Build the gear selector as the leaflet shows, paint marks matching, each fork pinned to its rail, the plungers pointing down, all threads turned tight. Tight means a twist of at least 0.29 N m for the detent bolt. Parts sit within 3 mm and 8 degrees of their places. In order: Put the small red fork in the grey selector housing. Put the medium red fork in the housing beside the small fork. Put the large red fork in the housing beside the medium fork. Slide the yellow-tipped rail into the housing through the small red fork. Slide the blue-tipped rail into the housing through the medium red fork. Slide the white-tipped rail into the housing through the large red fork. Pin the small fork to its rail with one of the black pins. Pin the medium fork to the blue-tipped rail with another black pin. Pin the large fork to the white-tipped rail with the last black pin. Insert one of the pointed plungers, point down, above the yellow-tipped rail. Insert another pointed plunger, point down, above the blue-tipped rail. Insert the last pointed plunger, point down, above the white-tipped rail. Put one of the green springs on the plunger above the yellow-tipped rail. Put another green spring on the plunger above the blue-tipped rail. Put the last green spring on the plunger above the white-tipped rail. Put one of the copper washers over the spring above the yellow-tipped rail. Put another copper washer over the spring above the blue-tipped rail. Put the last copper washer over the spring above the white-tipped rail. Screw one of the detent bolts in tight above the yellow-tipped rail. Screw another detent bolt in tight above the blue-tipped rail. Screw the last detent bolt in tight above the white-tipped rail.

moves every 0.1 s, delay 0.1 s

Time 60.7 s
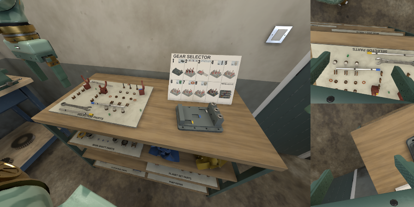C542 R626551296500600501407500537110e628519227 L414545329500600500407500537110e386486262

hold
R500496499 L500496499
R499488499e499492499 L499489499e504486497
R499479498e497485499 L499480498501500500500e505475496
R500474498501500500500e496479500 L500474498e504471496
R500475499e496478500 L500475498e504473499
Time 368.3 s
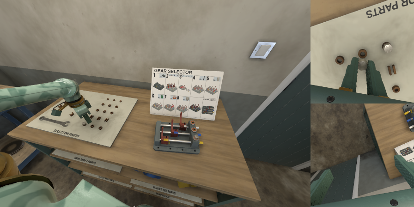C542 R627510301500600500407500537110e607491241 L409608342500600500428500570016e372538280

L539474495499495500500
L551490494499494500500
L557498494500493500500
L557500494500492500500e521509534
L557500493500492500500e524506535
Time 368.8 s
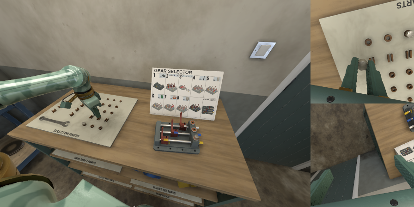C542 R627511301500600500407500537110e607491240 L429599339500600500422500562016e376541289

L557499493500492500500
L557499493500492499500
L557500493500492499500
L556500493500492499500
L556499493500493500500
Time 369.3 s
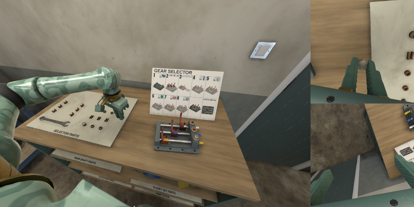C542 R627511301500600500407500537110e608491240 L463600335500600500413500549016e397545312

L557499493500493499500
L557499492500492499500
L556499493500492499500
L556500493501492499500
L557500493501492499500
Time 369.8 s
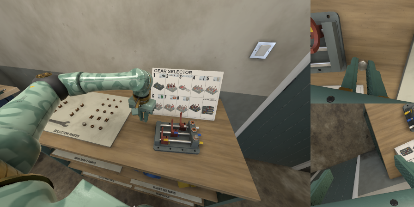C542 R628511301500600500407500537110e607491240 L493600331500600499407500536016e423544325

L557499493500492499500
L556499493500493499500
L556499493500493499500
L557499493501492499500
L557499493501492499500e554502493
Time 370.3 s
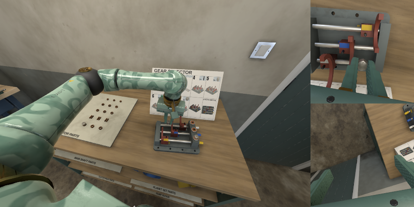C542 R628511301500600500407500537110e607491240 L523600327500600499403500522016e454542327

L557499493501492498500
L553502494500493498500
L538509496500495499500
L522516497500497499500
L509512500
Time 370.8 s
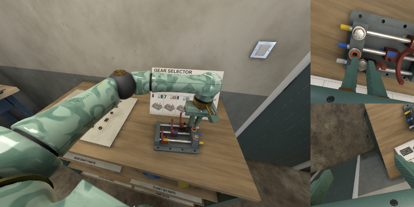C542 R627510301500600500407500537110e607490241 L548602323500600499401500510016e476544321

hold
hold
hold
L500502500
L500505500
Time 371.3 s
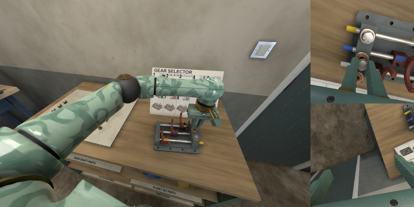C542 R627510301500600500407500537110e607490241 L550604323501600499400501510016e477545320

L500505500
L500504500
hold
L500501500
hold
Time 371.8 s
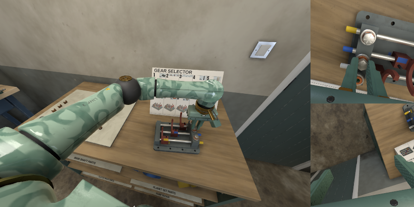C542 R627510301500600500407500537110e607490241 L550606323501600499400501510016e477546320

hold
L500501500501522500500
L500501500501545500500
L500501500500555500500
L500501500500556500500
L500501500500557500500
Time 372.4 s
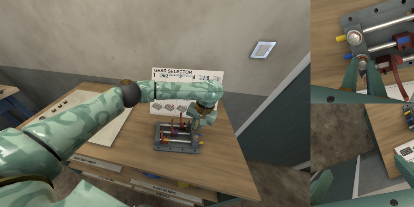C542 R627510301500600500407500537110e607490241 L550606323501600499432501573016e477550320

L500501500500557500500
L500501500500557500500
L500501500500556500500
L500501500500556500500
L500501500500556500500
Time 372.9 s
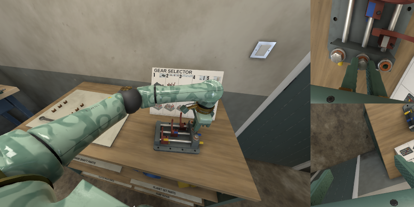C542 R627510301500600500407500537110e607490241 L550606323501600499528501596016e477556318

L500501500500557500500
L500501500500557499500
L500501500500557499500
L500501499501556500500e502513493
L500501499501556500500
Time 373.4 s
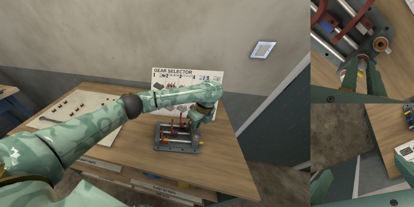C542 R627510301500600500407500537110e607490240 L550606323501600499597499525016e478562316

L500501499500556500500
L500501499500557500500
L500501499500557500500
L500501499500557500500
L500501499500556500500
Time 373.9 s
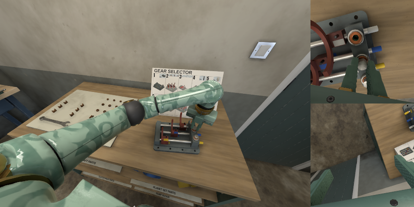C542 R628511301500600500407500537110e608491240 L550606323501600499578499438016e479566314

L500501499500556500500
L500501499500557500500e504512492
L500501499500557500500
L500501499500552500500
L500501499500533499500
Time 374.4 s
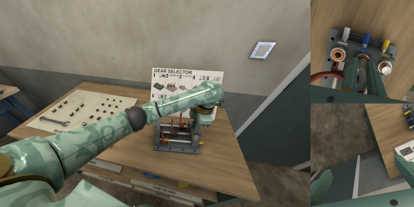C542 R628511301500600500407500537110e607491240 L550606323501600499479499402016e481571310

L500501499500513499500
L500501499500503500500
hold
hold
L500501499500500500511
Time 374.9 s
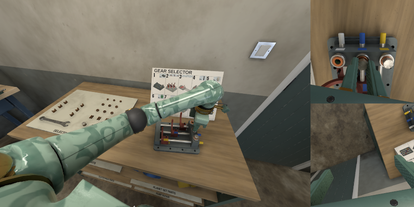C542 R627511301500600500407500537110e607491240 L550606323501600499468500405016e481571310

hold
hold
hold
L500499499500496500500
L500499500500478500500
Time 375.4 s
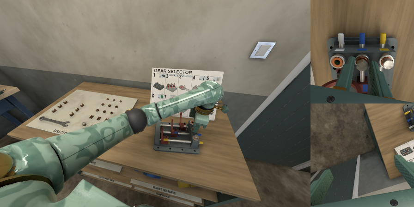C542 R628511301500600500407500537110e607491240 L550607323501600499470500405027e481572310

L499499500500458500500
L499499500500448500500e497494505
L499499500500445500500
L500500500500445500500
L500499500500445500500
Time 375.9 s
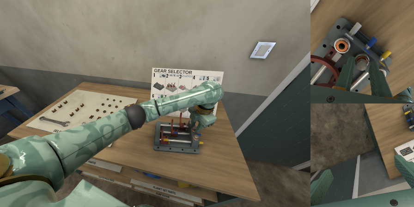C542 R627511301500600500407500537110e607491240 L550607323501600499556499417027e480568313

L499499499500445499500
L499499500500446499500e497494505
L499500500500446500500
L500499499499446500500
L500499499499445500500
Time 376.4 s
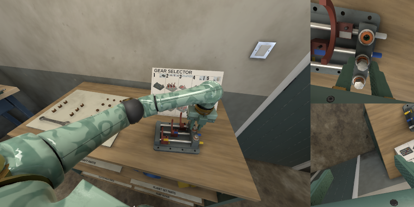C542 R627511301500600500407500537110e607491240 L550607323501600499600499503027e478563315

L500499500500445500500
L499500500500446500500e499493503
L499499500500446500500
L500499500500446500500
L500499500500446500500
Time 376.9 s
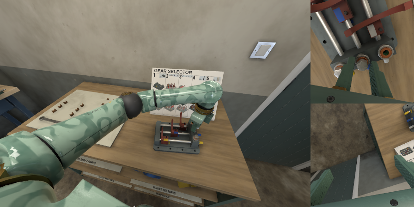C542 R627511301500600500407500537110e607491240 L550607323501600500551500586027e477558317

L500500499499445500500
L499499499499445499500
L499499500500446499500e498492503
L499499500500446500500
L500499499499445500500
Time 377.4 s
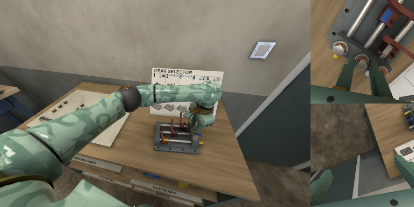C542 R627511301500600500407500537110e607491240 L550607323501600500454501589027e477553319

L500499500499445500500
L500499500500445500500
L500499500500446500500
L500499499500446499500
L499499499500449499500
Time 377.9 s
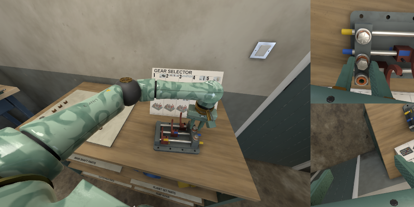C542 R628511301500600500407500537110e607491240 L550607323501600500400501509027e477546320

L499499500500468500500
L500500500499488500500
hold
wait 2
L499500499500501500473
hold
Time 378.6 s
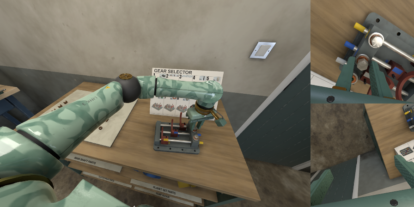C542 R628511301500600500407500537110e607491240 L550607323501600499402501480027e477544320

L500499500
hold
L500499500501512500500
L500499500501534500500
L500499500500550500500e499515499
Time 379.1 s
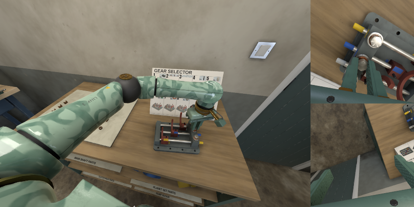C542 R628511301500600500407500537110e607491240 L550607323501600499400501494016e477546320

L500499500500555500500
L500499500500556500500
L500499500501556500500
L500499500501556500500
L500499500500556500500
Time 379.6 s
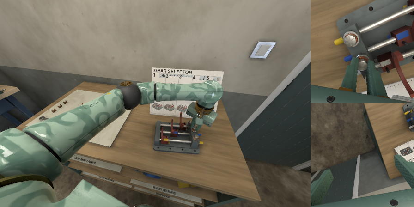C542 R627510301500600500407500537110e607490240 L550607323501600499442501581016e477553319

L499499500500556500500
L499499500500556500500
L500499500500555500500
L500499500500555500500
L500499500501556500500
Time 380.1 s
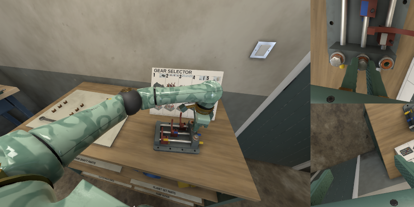C542 R627510301500600500407500537110e607490240 L550607323501600499540501592016e478558317

L500499500500556499500
L500499500500556500500
L500499500501556500500
L500499500501556499500
L500499500500556499500e502512494
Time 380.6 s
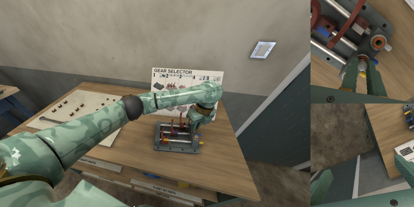C542 R627510301500600500407500537110e607490240 L550607323501600499599499513016e478563315

L500499500501556500500
L500499499501556500500
L500499499500556500500
L500499499500556500500
L500499499500556499500
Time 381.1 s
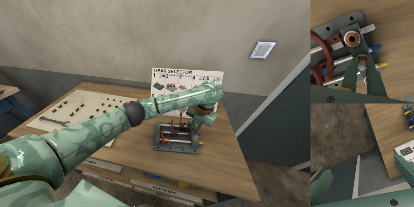C542 R627511301500600500407500537110e607491240 L550607323501600499562499421016e480568312

L500499499500556500500
L500499499500556500500
L500499499500556500500e504510492
L500499499500543500500
L500499499500521500500
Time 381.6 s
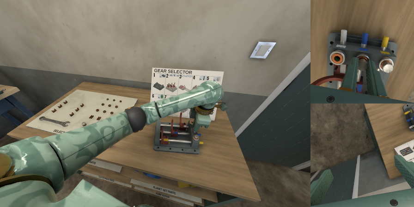C542 R627511301500600500407500537110e607491240 L550607323501600499466500406016e481572309

L500499499500506500500
hold
hold
L500499499500500499511
hold
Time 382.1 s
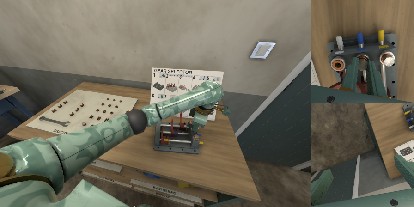C542 R627511301500600500407500537110e607491240 L550607323501600499456500410016e482572309

hold
hold
L500500500500488500500
L500500500500466500500
L499499500500451500500
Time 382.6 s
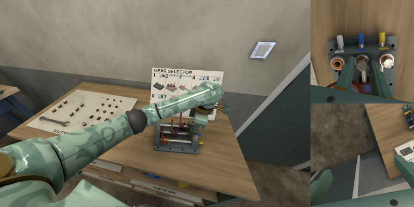C542 R627511301500600500407500537110e607491240 L550607323502600500477500403027e481571310

L499499500499446500500
L499499500499445500500e498493505
L500499500500445500500
L500499499500446500500
L499499499500446500500
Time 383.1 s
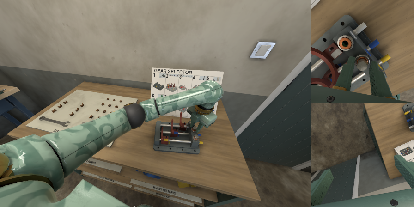C542 R627511301500600500407500537110e607491240 L550607323501600499570499428027e479567313

L499499500500445500500
L500500500500445500500e498494503
L500499500500446500500
L500499499499446500500
L499499500499445500500
